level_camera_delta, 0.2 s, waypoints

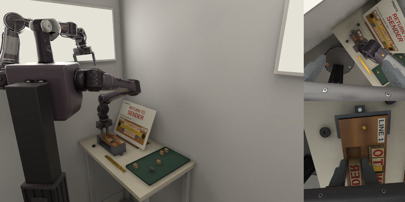R -358 648 1334, -1 100 0, 75 1 66, 29. L -457 126 1364, 10 99 12, 99 -10 3, 110. Base. Camera 738, 0 28 96, 100 1 0

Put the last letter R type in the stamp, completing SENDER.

R500499500499500498499 L500500500 B500500501
